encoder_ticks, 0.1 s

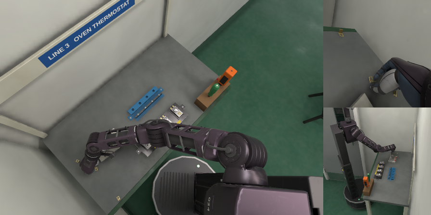R joints 37 18 -36 49 69 -56 -65, 546 -111 836, 0 0 -100, 45 89 0, 6, tips 13 26 105, 13 53 105, 5 37 62, -8 34 55, -18 33 50. Torso joints 815. Base. Camera 299 -95 1824, -4 -32 -95, -100 -7 6
2468,2254,1637,2605,2831,1416,1311,6,13,26,105,13,53,105,5,37,62,-8,34,55,-18,33,50,815,0,0,2048

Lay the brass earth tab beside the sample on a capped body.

2468,2254,1637,2606,2831,1416,1311,0,13,32,105,14,48,105,5,37,62,-8,34,55,-18,33,50,815,0,0,2048
